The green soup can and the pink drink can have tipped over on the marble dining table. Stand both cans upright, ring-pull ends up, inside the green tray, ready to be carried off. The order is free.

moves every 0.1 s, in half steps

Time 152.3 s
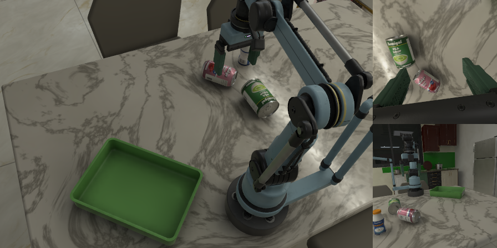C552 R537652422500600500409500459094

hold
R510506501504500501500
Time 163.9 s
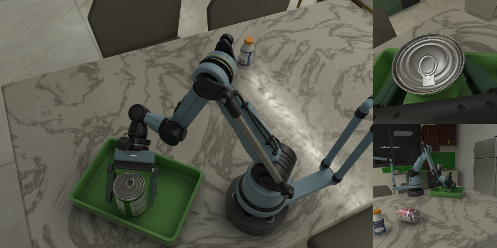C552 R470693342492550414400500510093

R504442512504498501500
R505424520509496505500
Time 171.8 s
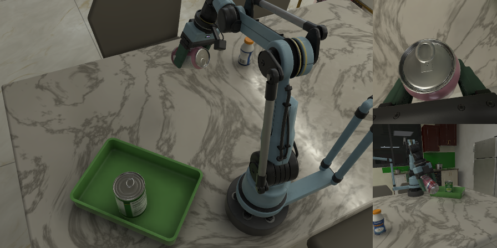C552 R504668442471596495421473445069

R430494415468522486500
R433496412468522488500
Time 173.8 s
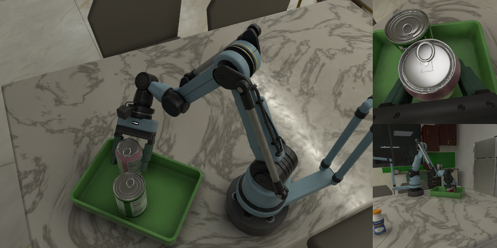C552 R467690366479564426404500527069

R500514500
R500504502
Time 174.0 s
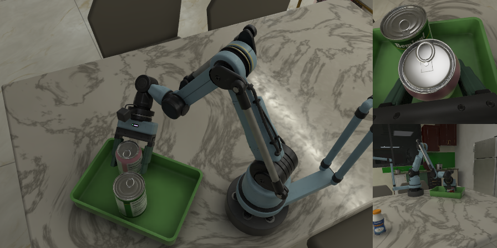C552 R467692366479564426404500527069

hold
hold
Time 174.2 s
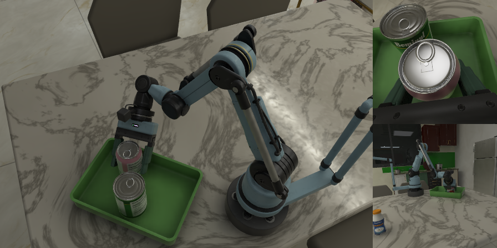C552 R467692366479564426404500527069

hold
R500500500
R500504500
R500506500
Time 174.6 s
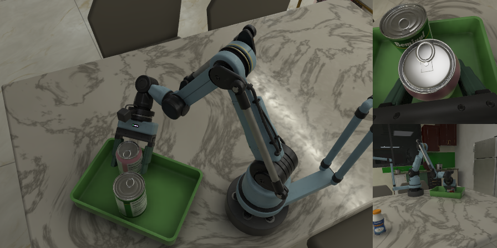C552 R467693366479564426404500527069

R500508500
R500506500
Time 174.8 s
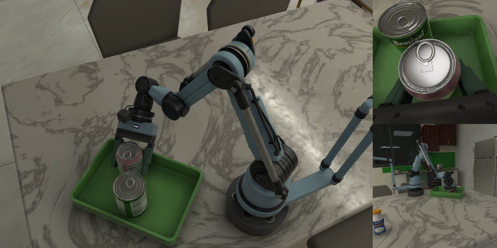C552 R467693366479564426404500527069

R500508500
R500506502
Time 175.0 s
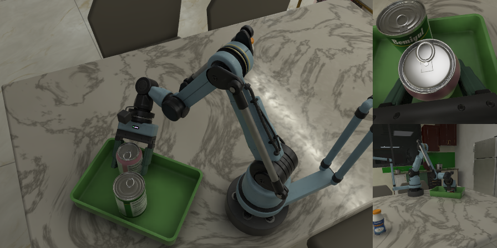C552 R467694366479564426404500527069

R500506502
R500498500
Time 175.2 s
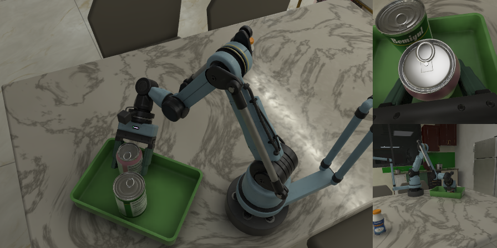C552 R467694366479564426404501527069

R500498500
hold
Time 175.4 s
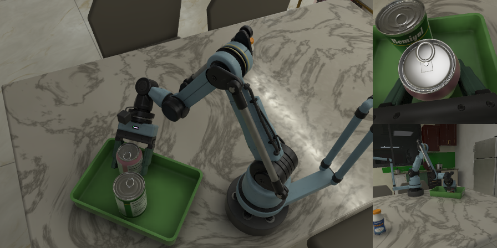C552 R467694366479564426404500527069

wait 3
R500500500500500500525
hold
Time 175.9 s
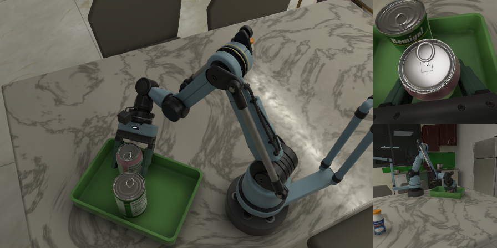C552 R467694366479564426404500527069

hold
hold
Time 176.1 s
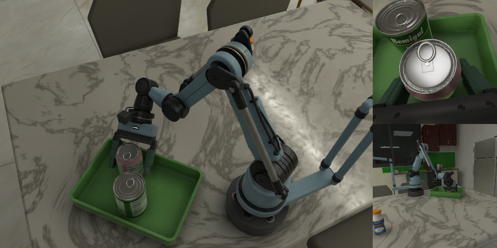C552 R467694366479564426404500527089

hold
hold
R500498502
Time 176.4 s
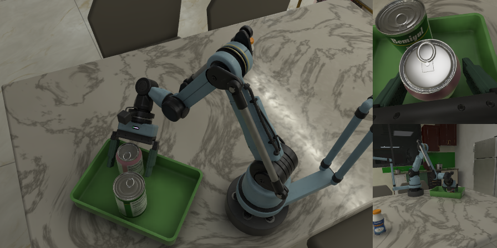C552 R467694366479564426404500527094

R501484506
R503466510
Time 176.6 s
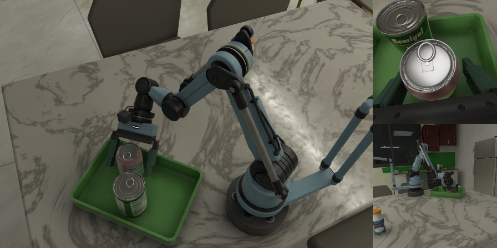C552 R467693366479564426404500527094

R506442517
R507422523
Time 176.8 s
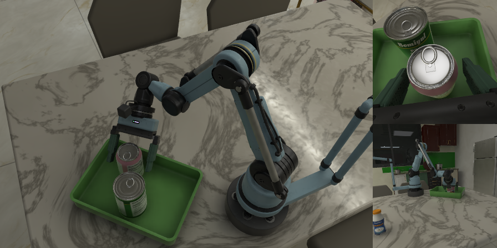C552 R468688368479565426404500527094

R508402529
R508392531
